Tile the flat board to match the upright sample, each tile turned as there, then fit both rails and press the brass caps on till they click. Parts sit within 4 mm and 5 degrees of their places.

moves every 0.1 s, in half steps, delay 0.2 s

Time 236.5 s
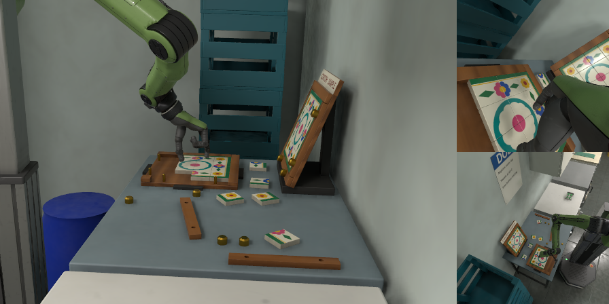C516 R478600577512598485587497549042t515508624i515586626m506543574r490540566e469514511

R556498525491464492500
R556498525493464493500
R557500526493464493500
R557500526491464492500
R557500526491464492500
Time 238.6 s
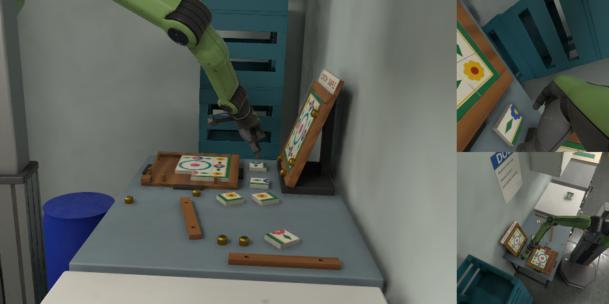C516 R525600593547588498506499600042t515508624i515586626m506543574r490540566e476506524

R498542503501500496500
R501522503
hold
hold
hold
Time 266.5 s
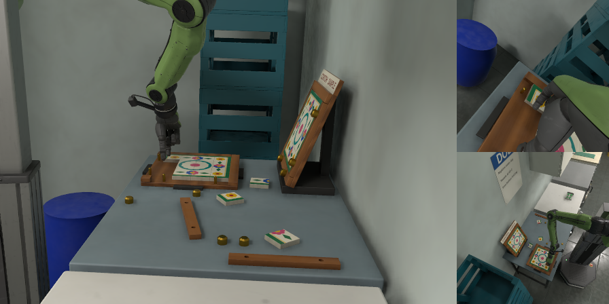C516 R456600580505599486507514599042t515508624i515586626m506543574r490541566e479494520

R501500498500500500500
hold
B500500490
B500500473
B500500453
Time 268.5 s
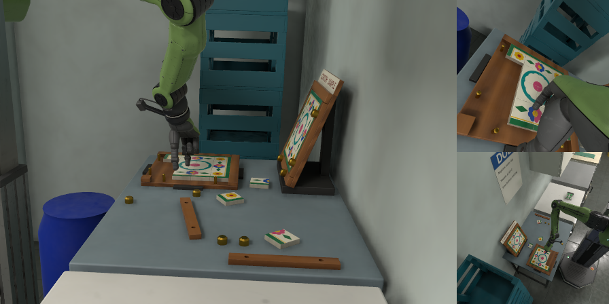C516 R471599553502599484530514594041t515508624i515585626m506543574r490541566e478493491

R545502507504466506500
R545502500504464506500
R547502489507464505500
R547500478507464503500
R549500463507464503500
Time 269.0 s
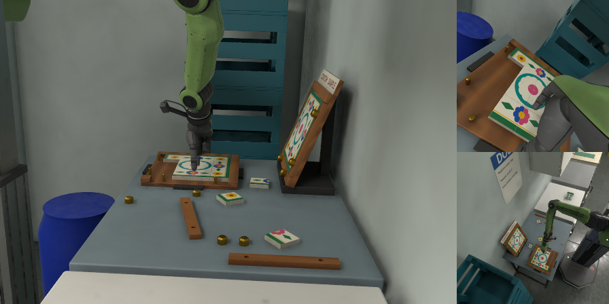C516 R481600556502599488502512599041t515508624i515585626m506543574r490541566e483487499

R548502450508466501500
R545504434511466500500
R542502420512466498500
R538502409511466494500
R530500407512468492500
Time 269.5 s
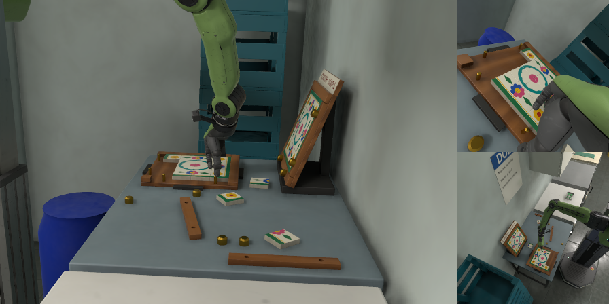C516 R493600546503600496471504596041t515508624i515585626m506543574r490541566e483487497

R524498413514472492500
R517496425511478494500
R509496456507486494500
R502498484
R498500499500500500500
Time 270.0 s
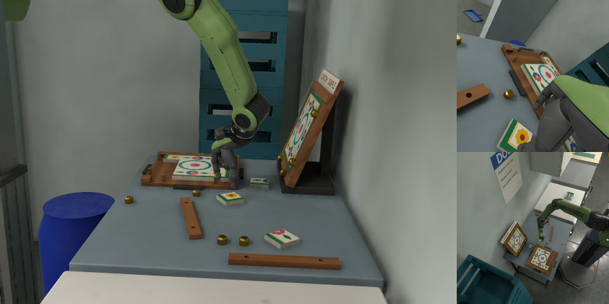C516 R501600524509599509447497585041t515508624i515585626m506543574r490541566e478491489

hold
R499502502
R499516502501504492500
R497532503503508486500
R495542502505512483500
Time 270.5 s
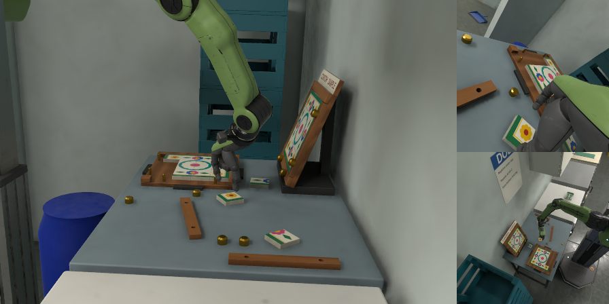C516 R501600522509599510445497584041t515508624i515585626m506543574r490541566e478491488

R495542502505512483500
R497536501505510487500
R498524499504506491500
R500512500
R500504500
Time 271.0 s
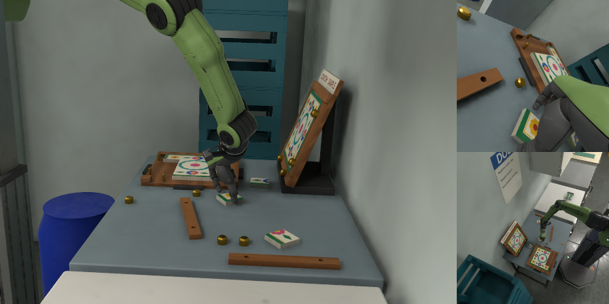C516 R501609523523597512453500588041t515508624i515585626m506543574r490541566e472499483

hold
hold
Rt500504500i500496500
Rt500505500
Ri500495500
Rt500504500i500495500
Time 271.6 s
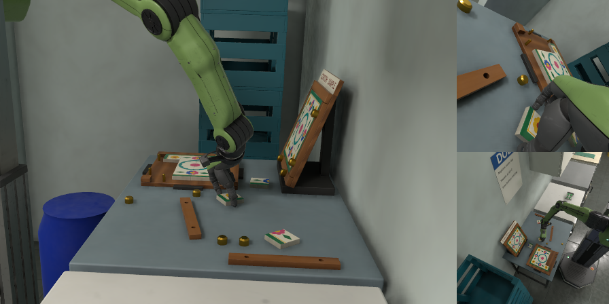C516 R501610523525596513454500589040t515508624i515584626m506543574r490541566e471501482

Rt500504500i500495500
Ri500495500
Rt501500500i500499500
Rt501508499i501491499m500500499r500500499
Rt501517498i501483497m500500497r500500497
Rt501522496i502479495
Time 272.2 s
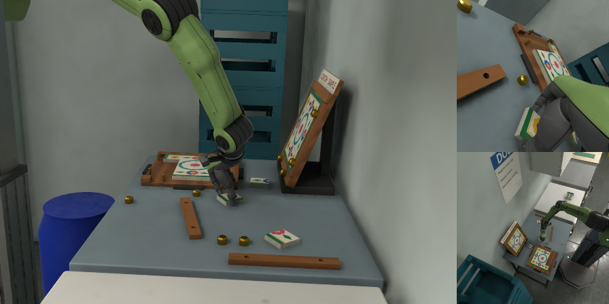C516 R501610523525596513454500589032t515513624i515578626m506543574r490541566e471501482

Rm500500497r500500497
R502496501499500502500t501523496i503478495m500500497r500500497
R502488501499498504500m500500497
R502478501497494507500m500500497r500500497
R502470501497492512500
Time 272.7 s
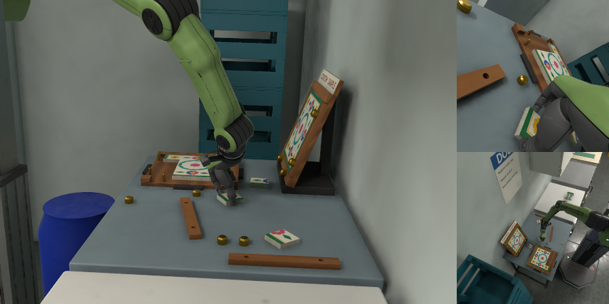C516 R501610523524596513454500589030t515515624i515576625m506544569r490541561e471501482

R502462501496490516500m500500497r500501497
R502460505496490516500
R495474524497492512500m500500497r500501498
R486490546498498506500
R476496572m500501498r500501498
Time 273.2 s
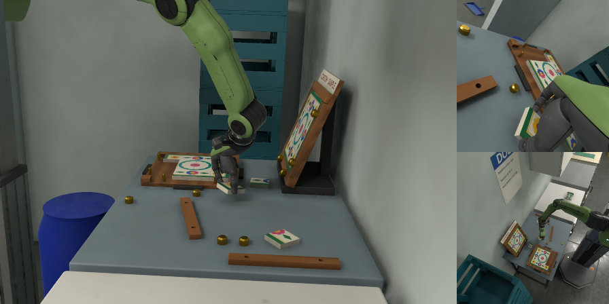C516 R501602523513599511447497585030t515515624i515576625m506544565r490542558e476494487

R469492589498502499500
R460492596498502499500
R452492595498504499500
R439496590499510497500
R427498581500516494500
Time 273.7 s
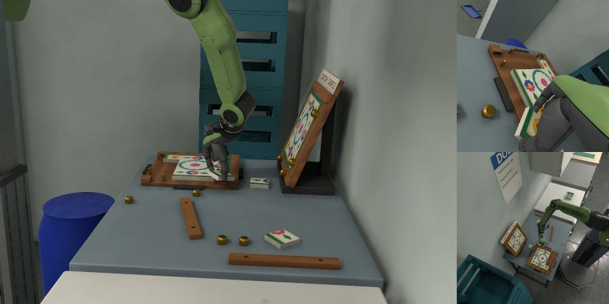C516 R494600543512599509448498585030t515515624i515576625m506545563r490543556e480490493

R415500568501522492500
R406498553501526492500
R404498536501532492500
R407496524501536492500
R414498511500536496500
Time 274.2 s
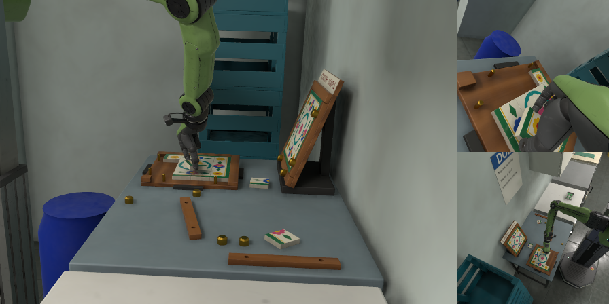C516 R474600561519598506464501593030t515515624i515576625m506545563r490543556e480492494

R422498508499536497500
R432500508496532499500
R444500510496528500500
R467500507497516501500
R487498501
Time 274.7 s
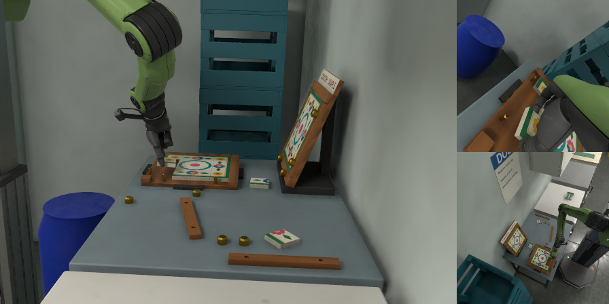C516 R454599563523597498494504600030t515515624i515576625m506545563r490543556e463511480

hold
hold
hold
R500500500
B500500496
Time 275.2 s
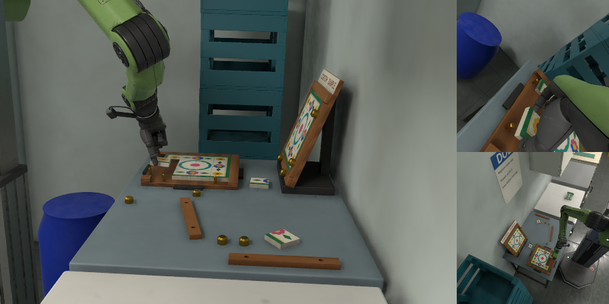C516 R451599564522597496498504600030t515515624i515576625m506545563r490543556e458516479

B500500486
B500500478
B500500479
hold
hold
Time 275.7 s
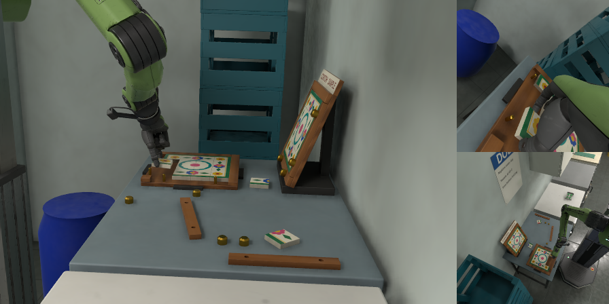C516 R453599560522597495502504600030t515515624i515576625m506545563r490543556e457516476

hold
R499518504502502501500 B500500500
R496536505506504502500
R497540503
R499528504
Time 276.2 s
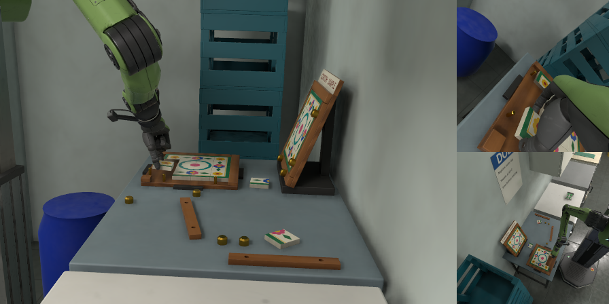C516 R454602559521598496504504600030t515515624i515576625m506545563r490543556e455517474

R506516502
R510506501
R509500499
hold
R502500494
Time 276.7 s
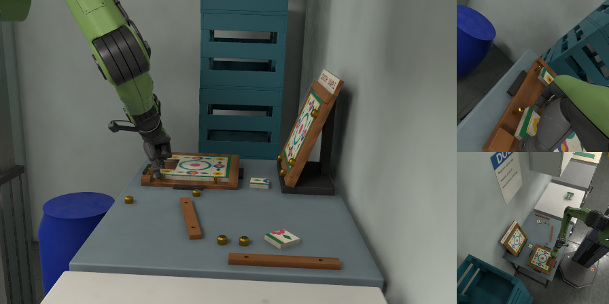C516 R455607560521598497505502600030t515515624i516576625m506545563r490543556e449522474

R500500487
R501500490499500502500
hold
R501500498
hold
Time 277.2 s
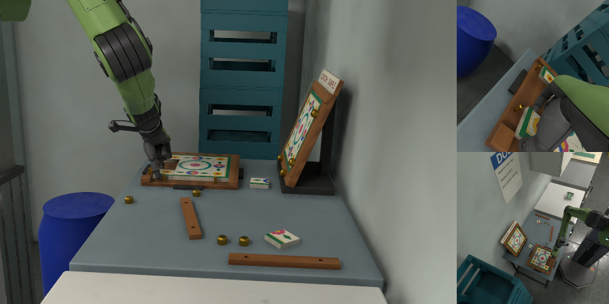C516 R455607559520598497505502600030t515515624i516576625m506545563r490543556e450521473

Rt501518497i501483497
Rt500506499i500494499
Rt500499500i500501500
Rt500498500i500502500
Rt500497500i500503500
Rt500496500i500504500
Rt500495500i500506500m500499505r500498504
Rm500498507r500497506
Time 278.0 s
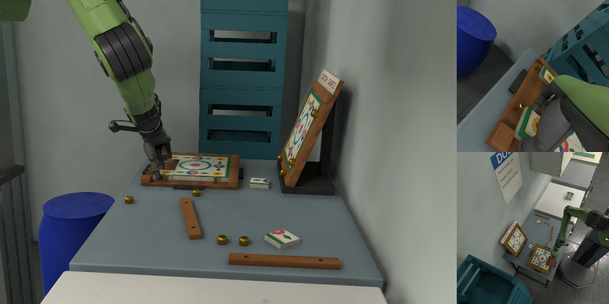C516 R455607558520598497505502600034t515513624i516579625m506545563r490543556e451521473

Rm500499509r500497507
Rm500500506r500499506
Rm500501504r500501504
R500494500r500501503
R500488500
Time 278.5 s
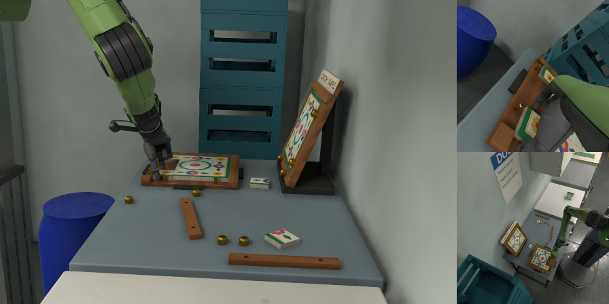C516 R455607558520598497505502600041t515508624i515585625m506543572r490539563e451521473

R500480500m500500501
R500474500497500501500
R500474500
R500478500
R498486499500498500500
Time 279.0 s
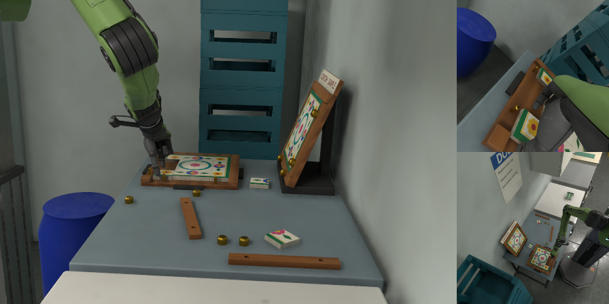C516 R455603558520598496505503600042t515508624i515585625m506544574r490540566e454518473

hold
hold
hold
R527500501501500503500
R557500500504500506500
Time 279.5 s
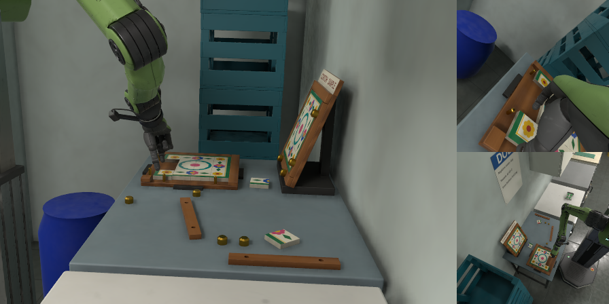C516 R455600558519598496504503600042t515508624i515585625m506544574r490540566e457514474

R584500501505498510500
R596500503504498512500
R602496503503498511500
R602492503502498513500
R601486500502500513500
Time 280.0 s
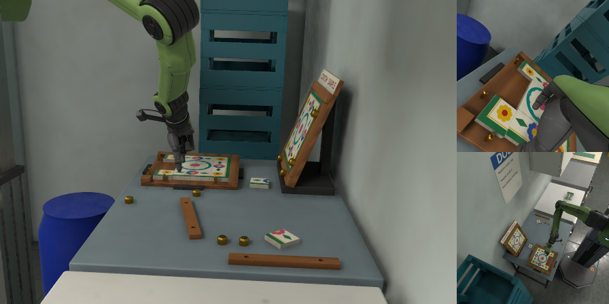C516 R472600559512599499503500600042t515508624i515585625m506544574r490540566e471502481

R601480500501500515500t500501500
R599472499499500515500
R598466497500500513500
R595460494500500513500
R591452492500502513500
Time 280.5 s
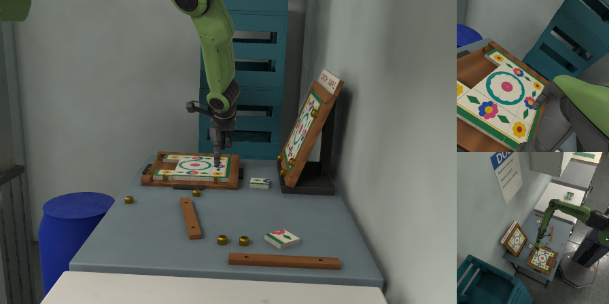C516 R497595559499600500502500600041t515508624i515585625m506544574r490540566e483489495

R586446489498502512500
R580442487499502510500
R570446487499502508500
R554452491500502506500
R532470494499502504500
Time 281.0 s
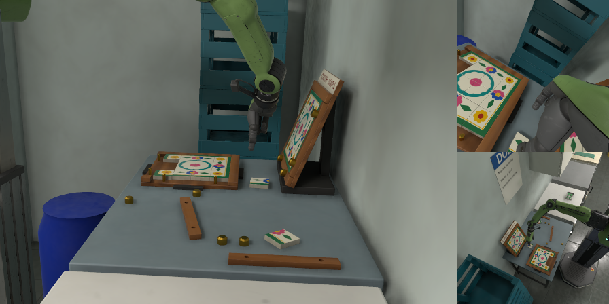C516 R519582556489599500504501600041t515508624i515585625m506544574r490540566e487481504

R511488497
hold
hold
hold
hold
R500508500e500508500
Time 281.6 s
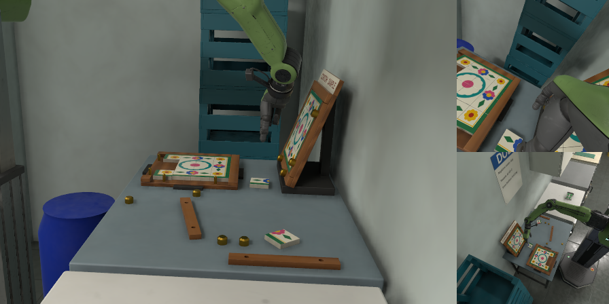C516 R525577555486599500505501600041t515508624i515585625m506544574r490540566e488479506

R498524499e500524500
R500540500e501540498
R500554500e499548497
R502560501e499552496
R501558503e499550496
R501550503e500548500
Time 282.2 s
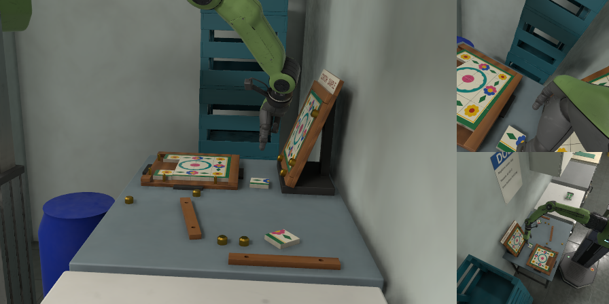C516 R525584555487599499505501600041t515508624i515585625m506544574r490540566e488486506

R501548503e500546500
R502546501e500546500
R502538501e501544504
R502520501e501526504
hold
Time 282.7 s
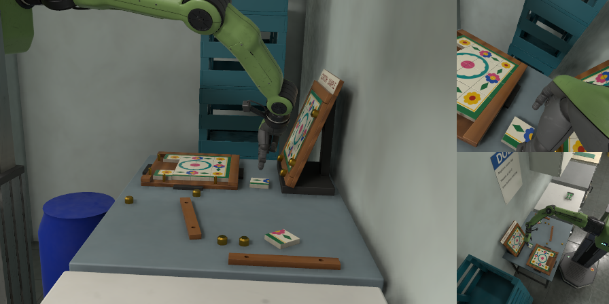C516 R524597555487599500505501600041t515508624i515585625m506544574r490540566e488499506

hold
hold
hold
R497520501499502491500
R495538503499506483500
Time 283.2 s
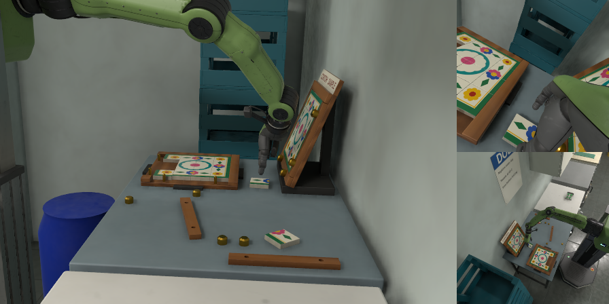C516 R525600555486599499505501600041t515508624i515585625m506544574r490540566e488502506

R493546502501508479500
R496540501501510479500
R496532501502508482500
R497520501502506488500
R497510501
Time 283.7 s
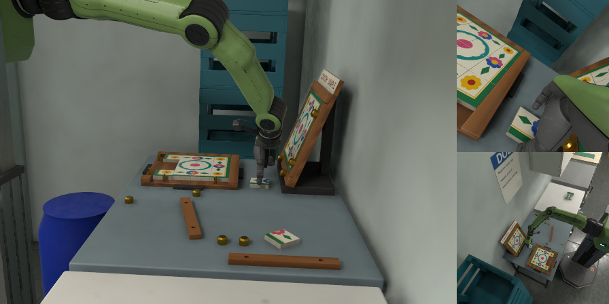C516 R524608555499600500510500599041t515508624i515585625m506544574r490540566e486506503

hold
hold
hold
Rt500504500i500495500
hold
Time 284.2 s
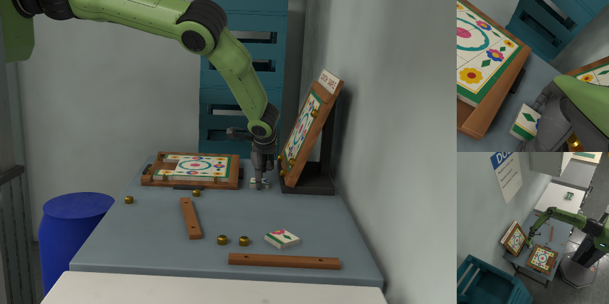C516 R524611555504600500513499599041t515508624i515585625m506544574r490540566e485508501

Rt500504500i500495500
Rt499504500i499495500
Ri499495500
Rt500503500i500495500
Rt501503500
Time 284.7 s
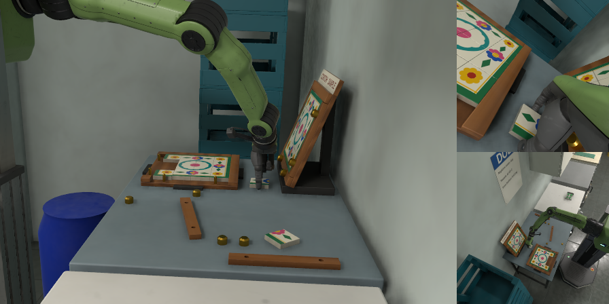C516 R524610555504600500513499599033t515513624i515579625m506544574r490540566e485508501

Rt501512499i501489499m500500497r500500498
Rt501520497i502481497r500500497
Rt501522496i502479495m500500497
Rt502524496i503477495m500500497r500500497
R500494500499498502500m500500497r500500497
R501488498498496506500m500500497
R503478499499494510500m500500497r500500497
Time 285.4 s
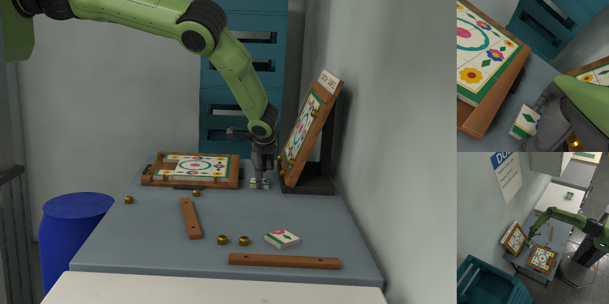C516 R524611555504600500513499599030t515515624i515576625m506544571r490540563e485508500

R502470501499492515500
R504462501499490516500m500500497r500501497
R503460505501492517500
R501472523501504511500m500500497r500501498
R497488547501516503500
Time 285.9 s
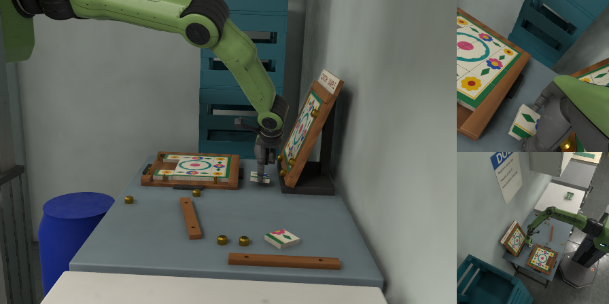C516 R525605555495600499507501600030t515515625i516576625m506544566r490541558e487504504

R494496570502526494500
R490496581504534493500m500501499r500501499
R484496581505538491500
R476496572507538492500
R470496559508538490500
